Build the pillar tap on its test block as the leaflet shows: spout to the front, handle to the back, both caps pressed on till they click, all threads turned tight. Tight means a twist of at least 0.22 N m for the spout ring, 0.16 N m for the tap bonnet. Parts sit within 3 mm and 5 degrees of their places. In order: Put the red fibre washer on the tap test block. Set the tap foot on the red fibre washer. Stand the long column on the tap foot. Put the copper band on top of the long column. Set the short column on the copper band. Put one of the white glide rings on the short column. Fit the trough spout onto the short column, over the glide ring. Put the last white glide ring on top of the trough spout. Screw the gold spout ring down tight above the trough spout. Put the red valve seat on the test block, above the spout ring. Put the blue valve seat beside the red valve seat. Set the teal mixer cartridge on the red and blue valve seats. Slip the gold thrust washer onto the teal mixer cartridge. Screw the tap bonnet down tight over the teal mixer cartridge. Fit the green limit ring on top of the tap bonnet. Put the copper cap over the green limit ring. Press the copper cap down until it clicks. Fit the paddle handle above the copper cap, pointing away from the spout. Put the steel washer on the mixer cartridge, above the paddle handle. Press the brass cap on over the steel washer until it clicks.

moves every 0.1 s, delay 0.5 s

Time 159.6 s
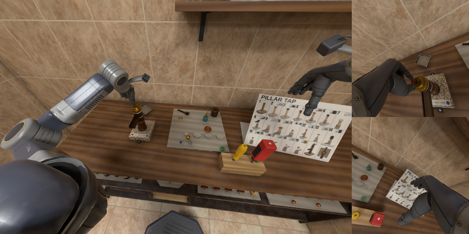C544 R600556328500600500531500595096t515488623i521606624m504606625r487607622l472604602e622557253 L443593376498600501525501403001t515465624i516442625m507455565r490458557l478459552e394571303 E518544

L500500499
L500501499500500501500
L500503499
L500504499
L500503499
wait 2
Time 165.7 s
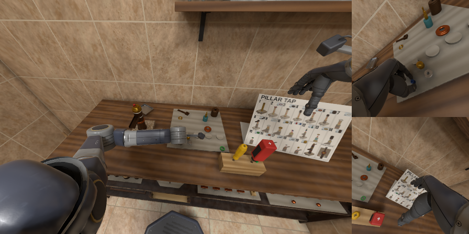C544 R600556328500600500531500595096t515488623i521606624m504606625r487607622l472604602e622557253 L507646351500600500497500400004t515467624i516439626m506456574r490460566l479461559e426594320 E518544

Lt501491498i501508498m500500497l501500497
Lm500500497r500500497
L499498499t501492498m500500497r500500497l501499498
L498489500m500500497l500500498
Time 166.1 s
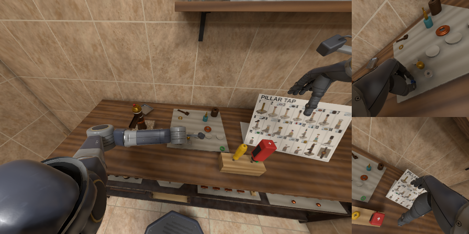C544 R600556328500600500531500595096t515488623i521606624m504606625r487607622l472604602e622557253 L507646351500600500497500400002t515466625i516443626m506456574r490460566l479461559e426594320 E518544

L495479502500499500500m500500497r500500497l500500498
L484471506500498500500
L472466510500496500500m500500497r499499498l500499498e479483498
L464466513500495500500e474481495
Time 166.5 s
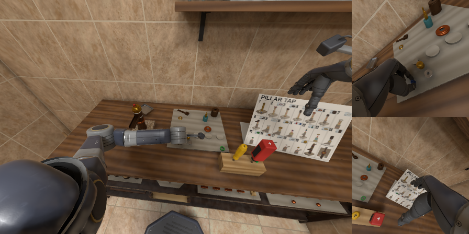C544 R600556328500600500531500595096t515488623i521606624m504606625r487607622l472604602e622557253 L507646351500600500497500400001t515465624i516443626m506456570r490460562l479461556e426594320 E518544

L462467515500495500500e473484492
L462467515500495500500r500498499l500499499e475484491
L463467514500495500500e478482491
L463467514500495500500e479483490
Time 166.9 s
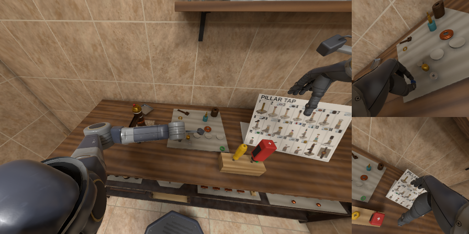C544 R600556328500600500531500595096t515488623i521606624m504606625r487607622l472604602e621557253 L503638353500600500498500400001t515465624i516443626m506456567r491460559l479460554e424592320 E518544

L462468515500495500500e480484489
L462468515500495500500
L462467514500495501500
L462467514500495501500
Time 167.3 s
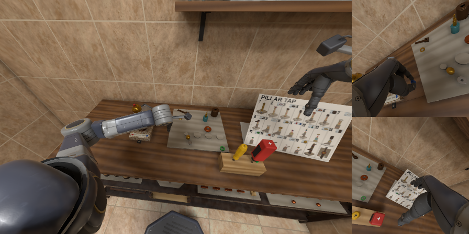C544 R600556328500600500532500595096t515488623i521606624m504606625r487607622l472604602e622557253 L487623359500600500506500400001t515465624i516443626m506456565r490459558l478459552e412584317 E518544

L463468515500495500500e488484491
L464469514500495500500e488482491
L467472513500495500500
L476486509500496500500
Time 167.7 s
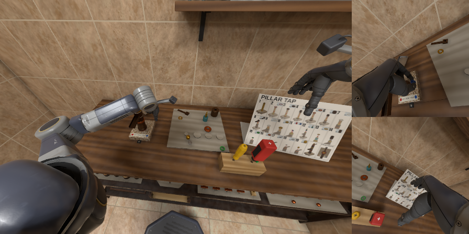C544 R600556328500600500531500595096t515488623i521606624m504606625r487607622l472604602e622556253 L471609366501600500514500401001t515465624i516443626m506456565r490457557l478458552e402576312 E518544

L487500504
L495504501
hold
hold
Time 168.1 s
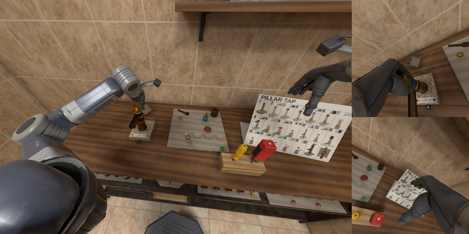C544 R600556328500600500531500595096t515488623i521606624m504606625r487607622l472604602e622557253 L454595373500600500521500402001t515465624i516443626m506456565r490457557l478458552e397570307 E518544

hold
hold
hold
hold
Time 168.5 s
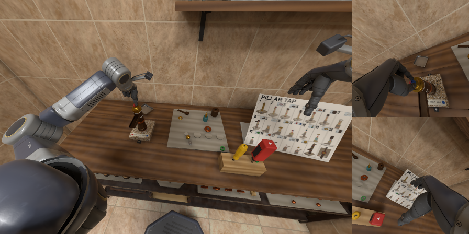C544 R600556328500600500531500595096t515488623i521606624m504606625r487607622l472604602e622556253 L447592376500600500525500403001t515465624i516443626m506456565r490457557l478458552e395569305 E518544

hold
L500502498500500501500
L500505498
L500507499
L500507499
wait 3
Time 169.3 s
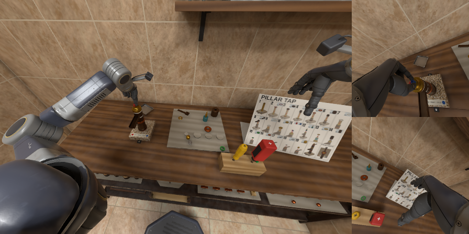C544 R600556328500600500531500595096t515488623i521606624m504606625r487607622l472604602e622556253 L447592376500600500525500403001t515465624i516443626m506456565r490457557l478458552e395569305 E518544

Lt501496499i501504499
Lt500499500i500499500
Lt500501500i500498500
Lt500503500i499497500
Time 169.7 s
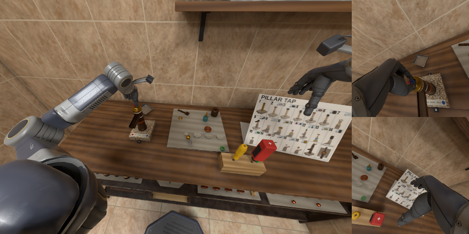C544 R600556328500600500531500595096t515488623i521606624m504606625r487607622l472604602e622556253 L447595376499600500525500403001t515465624i516443626m506456565r490457557l478458552e395570305 E518544

Lt500504500i499496500
L500501499t500504500i499493500m500500502r500500502l500500502
Lt500502500i499493500m500499504r500502504l501502503
Lt500499499i499493500m500500504r500500504l500501502
Li499495500m500499504r500502506l501502503
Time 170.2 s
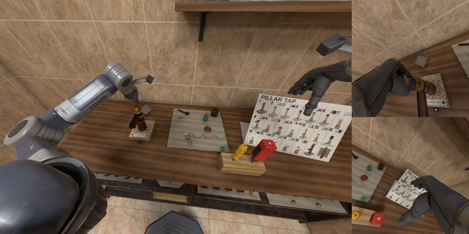C544 R600556328500600500531500595096t515488623i521606624m504606625r487607622l472604602e622557253 L447595376499600500525500403003t515467625i516442626m506456565r490457557l478458552e395570305 E518544

Lt500499500m500500502l501502503
L502495500i500501500m500500502
L506487500i500503500m500500502r500500502l500500502
L512487501501500498500
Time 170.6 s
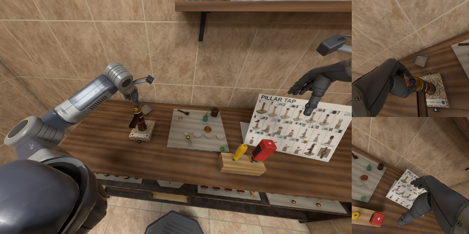C544 R600556328500600500531500595096t515488623i521606624m504606625r487607622l472604602e622557253 L448595376499600500525500403010t515471625i515437625m506455568r490459560l479460554e395570305 E518544

L518496502501501497500i500502500m500500502e507496509
L516503502l500500501
L508502501m500501501
Lm500501501
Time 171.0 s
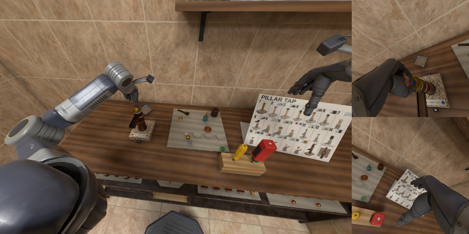C544 R600556328500600500531500595096t515488623i521606624m504606625r487607622l472604602e622556253 L448594376499600500525500403010t515470624i515434625m506455571r490460565l479462557e395570305 E518544

hold
hold
hold
R494503495504498500500e504504491 L509503501500500499500t500504500i500496500
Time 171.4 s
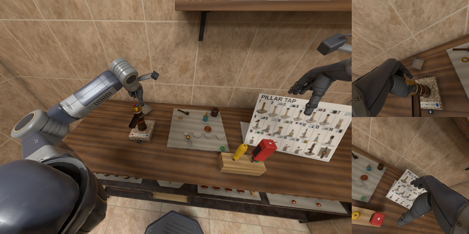C544 R600555328500600500531500595096t515488623i521606624m504606625r487607622l472604602e622556253 L455592377502600500524500403008t515470625i515437625m506455573r490460566l479461559e398568309 E518544

R486506491508496501500e507509483 L520507504501500497500t500511500i500489500
R480511487512494502500 L531511506501501496500
R475514484515493503500e505533480 L540515507501502495500
R472515483516492503500e503538478 L545517509501501495500
R471515483516492503500 L546517509502501494500
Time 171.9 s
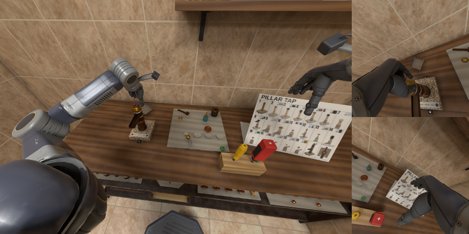C544 R599555328500600501531499595096t515488623i521606624m504606625r487607622l472604602e622556253 L455592377502600501524500403008t515470625i515437625m507456574r490460566l479461559e398568309 E518544

R471515483517492503500 L546517509502501494500
R471515483517491503500 L545518509501501494500e528510515
R471516483516491502500 L545517509501501494500e529508514
R471517483516492502500 L545517509502502494500e530509512
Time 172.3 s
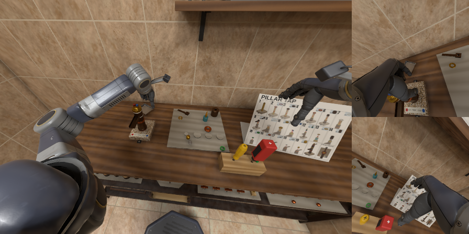C544 R589561323497598520522481596096t515488623i521606624m504606625r487607622l472604602e624566244 L470598381509600501522499403024t515480625i515426625m507456574r490460566l479461559e405571315 E518544

R471516483516491503500 L545517509502502494500e531511510
R471516483516491503500 L544517509502501494500e532509509
R471517484516492503500e442558459 L544517509502501494500e533508508
R477512487514494502500e446541462 L541515508502501495500e532507506
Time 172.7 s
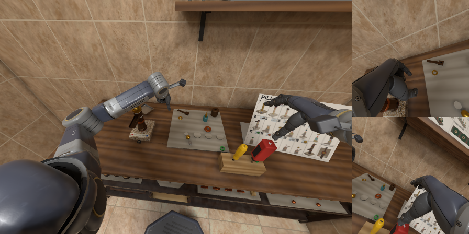C544 R576568317489589544511457590096t515488623i521606624m504606625r487607622l472604602e622586235 L491607385517598502521499402024t515481625i515426625m507456574r490460566l479461559e417576323 E518544

R488504493507496501500 L525509504e520505503
L508502501501500498500e507502501
hold
R499500499500500500500
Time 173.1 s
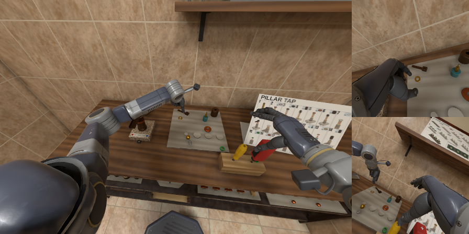C544 R563575311479575563502436577096t515488623i521606624m504606625r487607622l472604602e606612223 L512615390526597504518499402024t515481625i515426625m507456574r490460566l479461559e431580327 E518544

L498499499500500500500
hold
hold
hold
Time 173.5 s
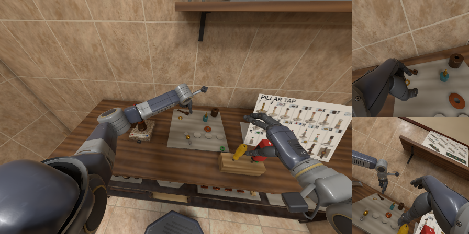C544 R558577309475569568500429571096t515488623i521606624m504606625r487607622l472604602e592623213 L521618392530595505518499402024t515481625i515426625m507456574r490460566l479461559e440582329 E518544

L499499500
hold
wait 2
L508505501500500499500
L519512504501501498500
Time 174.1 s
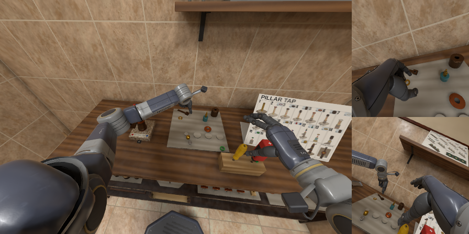C544 R558577309475569569500429571096t515488623i521606624m504606625r487607622l472604602e592623213 L521618392530595505518499402024t515481625i515426625m507456574r490460566l479461559e440582329 E518544

L531520506501501496500
L539525507501501495500
L542526508502501495500e536506499
L542527508502501495500e538504497
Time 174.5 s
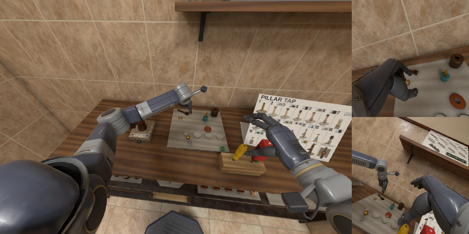C544 R558577309475569568500429571096t515488623i521606624m504606625r487607622l472604602e592623213 L521618392530595505518499402024t515481625i515426625m507456574r490460566l479461559e440582329 E518544

L535525507502501495500
L526522505501501496500
L515519503
L506516500501500499500
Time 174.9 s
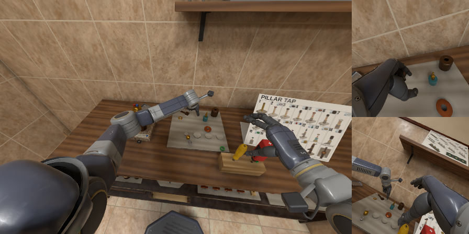C544 R558577309475569568500429571096t515488623i521606624m504606625r487607622l472604602e592623213 L536628395535593505516499401024t515481625i515426625m507456574r490460566l479461559e450585329 E518544

L500509499
hold
hold
hold
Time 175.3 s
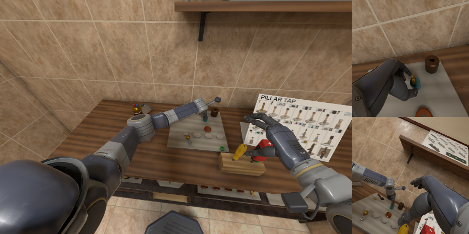C544 R558577308475569568500429571096t515488623i521606624m504606625r487607622l472604602e592623213 L550639398541591505514499401024t515481625i515426625m507456574r490460566l479461559e465587327 E518544

Lt501494500i500505500
hold
Lt500494500
Lt500495500i500505500
Lt500497499i500503499
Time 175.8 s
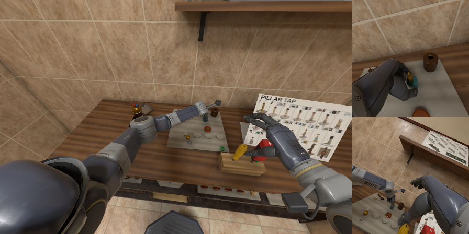C544 R558577308475569568500429571096t515488623i521606624m504606625r487607622l472604602e592623213 L551642398541591506514500401024t515481625i515426625m507456574r490460566l479461559e467589326 E518544

Lt501491498i501510498m500500498r500500498l500499499
Lt501484496i502515496m500500497r500500497l501500497
Lt501483495i502516495m500500497r500500497l501499497
Lt501482495i502517495m500500497r500500497
Lm500500497r500500497l501499498
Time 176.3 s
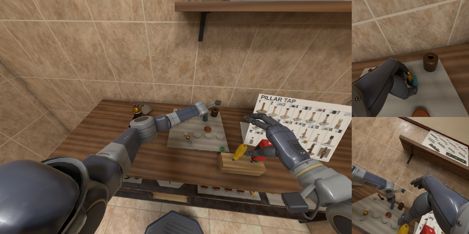C544 R558577308475569568500429571096t515488623i521606624m504606625r487607622l472604602e592623213 L551642398541591506514500401017t515475625i515430626m507456574r490460566l479461559e467589326 E518544

L498493499m500500497r500500497l500500498
L497483498m500500497r500500497l500500498
L490475496
L479471491m500500497r500499497l500499498e472494506
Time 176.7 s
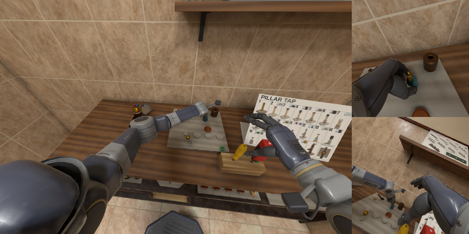C544 R558577308475569568500429571096t515488623i521606624m504606625r487607622l472604602e592623213 L551642398541591506514500401015t515474624i515431625m507456571r490460564l479461557e467589326 E518544

L471470488e464495505
L467472486e463496503
L467474486m500499498r499499498l500499499
L467474486500499500500
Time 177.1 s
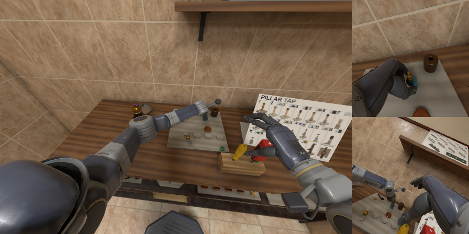C544 R558577308475569568500429571096t515488623i521606624m504606625r487607622l472604602e592623213 L551639398541591506514500401015t515474624i515432625m507456567r490460560l479460554e466588326 E518544

L467473486
L467473485499500500500r500498499
L467474485499500500500e469493495
L467474486
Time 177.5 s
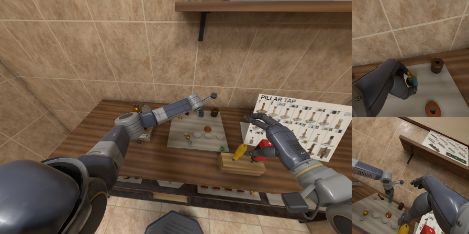C544 R558577308475569568500429571096t515488623i521606624m504606625r487607622l472604602e592623213 L540627394542591507515501401015t515474624i515432625m507456565r490459557l479459552e451586329 E518544

L467474486
L467473486
L468473486500500500500
L468474486e475490491
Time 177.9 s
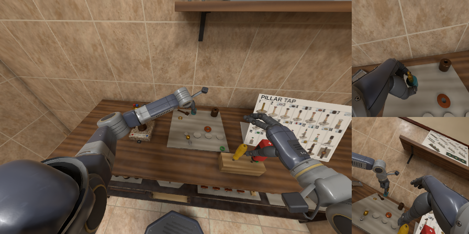C544 R558577309475569568500429571096t515488623i521606624m504606625r487607622l472604602e592623213 L526615388542591507516501401015t515474624i515432625m507455563r490458556l478458551e437586327 E518544

L467474485e476489490
L467473485499499500500e477490489
L468473486e478491488
L468473486e478491487
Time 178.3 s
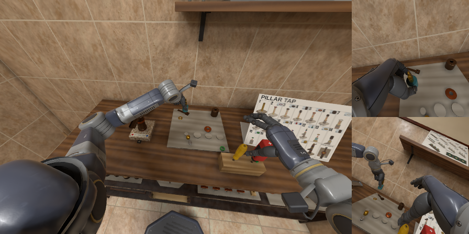C544 R558577309475569568500429571096t515488623i521606624m504606625r487607622l472604602e592623213 L511604382542591507516501401015t515474624i515432625m507455563r490457556l478458551e424583324 E518544

L471477487
L477481490
L486488494
R500500499 L495495497
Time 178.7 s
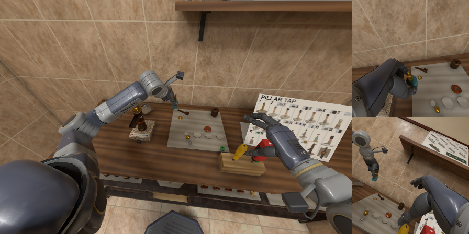C544 R558576309475569568500429571096t515488623i521606624m504606625r487607622l472604602e592623213 L497592376542591508517500402015t515474624i515432625m507455563r490457556l478458551e413579319 E518544

hold
hold
L500499499
B499504500
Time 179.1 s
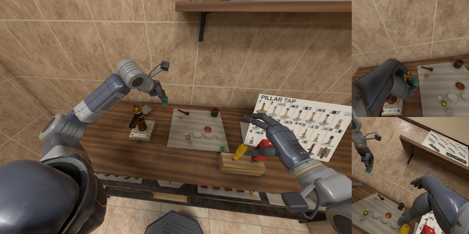C544 R559577309475569568500429571096t515488623i521606624m504606625r487607622l472604602e592623213 L484582371542591508518500402015t515474624i515432625m507455563r490457556l478458551e405576314 E518544

B497514500
B495529500
B493542500
R492498500 B491550499
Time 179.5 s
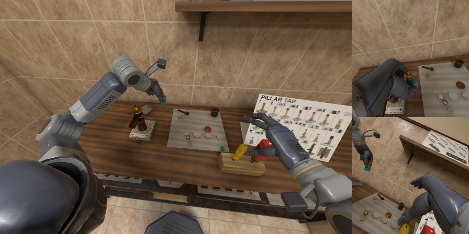C544 R558577309475569568500429571096t515488623i521606624m504606625r487607622l472604602e592623213 L483581371542591507517500402015t515474624i515432625m507455563r490457556l478458551e404576313 E518544

B491554499
B491552499
B492545500
R504500498500500501500 B494534500
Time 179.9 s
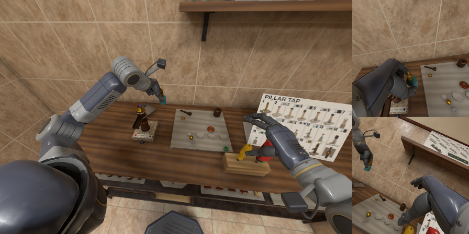C544 R558577309475568569500429571096t515488623i521606624m504606625r487607622l472604602e592623214 L482581371541591507517500402015t515474624i515432625m507455563r490457556l478458551e404576313 E518544

R504500498 B496520500
hold
hold
hold
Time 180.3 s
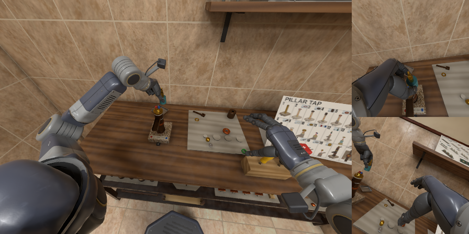C544 R559576308476569568499429571096t515488623i521606624m504606625r487607622l472604602e596623213 L483582370542590507517500402015t515474624i515432625m507455563r490457556l478458551e408576313 E518544

hold
hold
hold
hold
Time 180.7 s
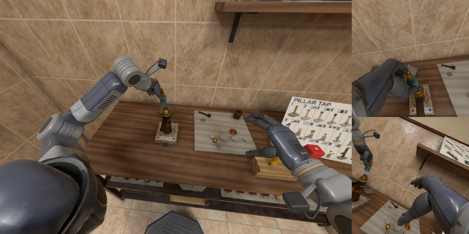C544 R559576308475569568500429571096t515488623i521606624m504606625r487607622l472604602e593623213 L484581370542590507517500402015t515474624i515432625m507455563r490457556l478458551e406575313 E518544

hold
L502504498
L503508498
L502510499
